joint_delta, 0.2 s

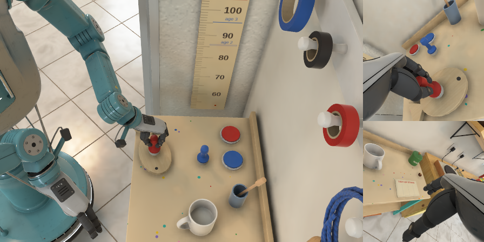R joints 95 2 -114 97 -133 75 -70, 472 44 235, 0 0 -100, 100 0 0, 96, tips 15 -12 123, 21 106 124, 4 106 125. L joints -2 29 -18 108 -13 -86 86, 373 360 73, 0 0 -100, -50 -87 0, 8, tips 15 -34 124, 25 -55 126, 6 -58 125. Torso joints 308. Camera 824 -25 1047, -38 43 -82, 70 71 4

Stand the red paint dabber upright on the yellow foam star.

L500500500498501501500503t500502500i500498500m500498500
